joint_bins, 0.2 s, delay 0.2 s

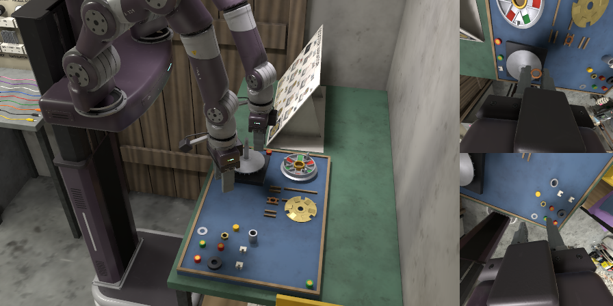R joints 10 31 19 114 -1 16 -45, 389 -250 1053, 0 0 -100, 58 -81 0, 40. L joints -30 50 15 87 0 27 31, 443 -32 1009, 1 0 -100, 0 -100 0, 23. Torso joints 895. Base. Camera 601 -1057 1849, -18 74 -65, 98 22 -2

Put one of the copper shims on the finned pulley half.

128 128 128 128 128 128 128 108 128 127 132 133 128 120 128 41 128 128 128 128
